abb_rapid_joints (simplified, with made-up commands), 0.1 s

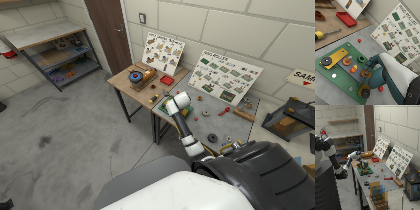R joints 5 11 103 -18 -83 51, 438 -361 69, 1 1 -100, 63 -77 0, 22, tips 15 27 124, 25 64 125, 6 64 125, -10 43 56, -22 41 51. Torso joints 456. Base. Head -22 52. Camera 60 -32 701, 57 -23 -79, -38 -93 0
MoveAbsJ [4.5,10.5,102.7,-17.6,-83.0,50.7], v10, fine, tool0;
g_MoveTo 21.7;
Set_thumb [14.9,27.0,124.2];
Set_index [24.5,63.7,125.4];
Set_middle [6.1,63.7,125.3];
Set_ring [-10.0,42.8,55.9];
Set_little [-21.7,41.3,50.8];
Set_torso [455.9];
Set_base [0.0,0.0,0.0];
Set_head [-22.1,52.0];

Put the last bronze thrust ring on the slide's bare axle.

MoveAbsJ [4.2,10.4,102.0,-17.8,-81.9,51.0], v40, fine, tool0;
g_MoveTo 6.8;
Set_thumb [16.2,43.1,120.0];
Set_index [22.9,55.2,122.9];
Set_middle [6.3,56.2,122.1];
Set_ring [-10.3,42.2,56.2];
Set_little [-21.3,41.3,50.8];
Set_base [-0.1,0.0,0.0];
